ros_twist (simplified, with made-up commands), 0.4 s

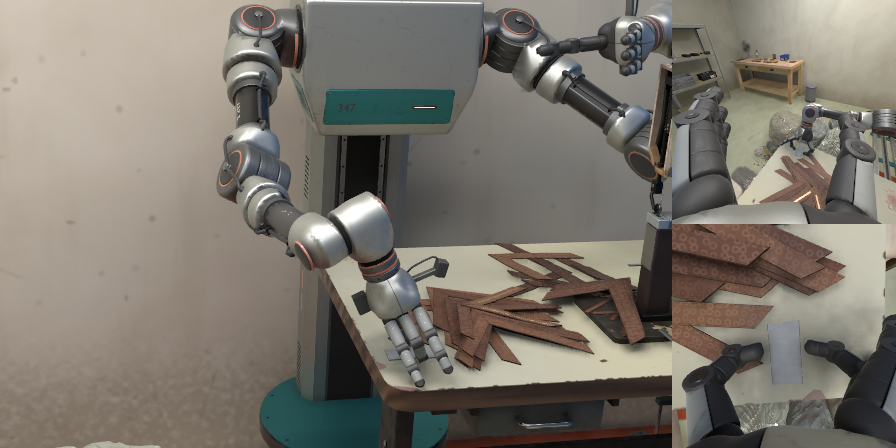R 713 -96 3, 3 42 -91, 100 -1 3, 43, tips 0 -31 129, 23 102 129, 0 29 130, -23 103 129. L 618 170 452, 53 -84 -7, -84 -52 -12, 126, tips 0 76 145, 23 -74 147, 0 -74 147, -23 -74 147. Camera 2204 -585 772, -92 22 -34, 21 98 5

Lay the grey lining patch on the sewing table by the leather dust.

right_twist: {linear: {x: 0.000, y: 0.001, z: -0.008}, angular: {x: 0.00, y: 0.00, z: 0.00}}
right_gripper: {position: 0.043}
right_thumb: {thumb_x: 0.000, thumb_y: 0.000, thumb_z: 0.000}
right_index: {index_x: 0.000, index_y: 0.000, index_z: 0.000}
right_middle: {middle_x: 0.000, middle_y: 0.000, middle_z: 0.000}
right_ring: {ring_x: 0.000, ring_y: 0.002, ring_z: -0.002}
left_twist: {linear: {x: 0.000, y: 0.000, z: 0.000}, angular: {x: 0.00, y: 0.00, z: 0.00}}
left_gripper: {position: 0.126}
left_thumb: {thumb_x: 0.000, thumb_y: 0.000, thumb_z: 0.000}
left_index: {index_x: 0.000, index_y: 0.000, index_z: 0.000}
left_middle: {middle_x: 0.000, middle_y: 0.000, middle_z: 0.000}
left_ring: {ring_x: 0.000, ring_y: 0.000, ring_z: 0.000}
